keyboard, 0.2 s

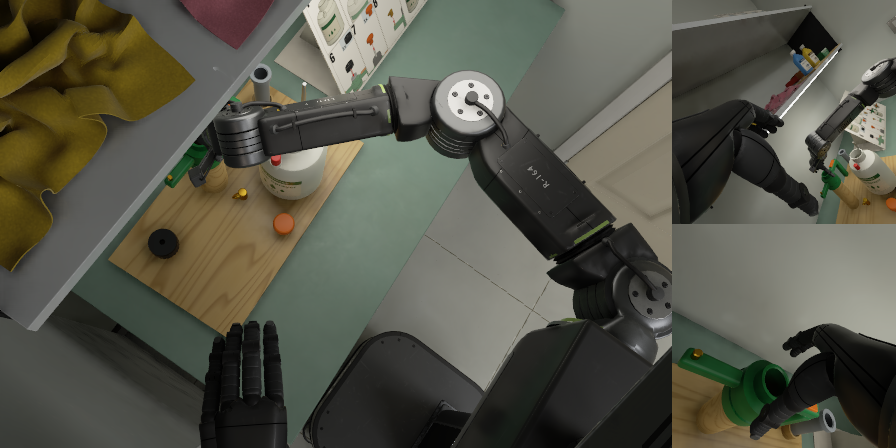R -150 827 389, -8 99 9, -67 -12 73, 81, tips 13 -10 103, 20 88 104, 5 89 105, -9 34 55, -19 34 49. L -16 503 1, -3 82 57, 5 57 -82, 81, tips 13 10 103, 18 -89 104, 3 -90 105, -11 -90 102, -24 -88 86. Base. Camera 1039, 9 96 28, 100 -9 0

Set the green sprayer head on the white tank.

R> f16
